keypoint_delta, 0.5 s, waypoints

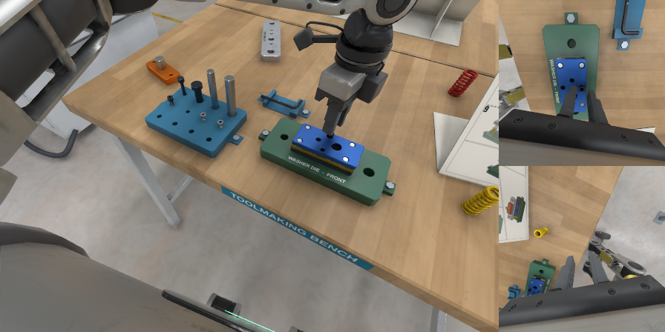R 365 189 49, 0 100 0, 8 0 -100, 27. L 155 315 322, 1 100 -1, 70 0 72, 21. Base. Head 20 54. Camera 405, 0 81 58, 100 0 0

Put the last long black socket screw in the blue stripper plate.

R500500500 L421421529488501516508501489 B500500500
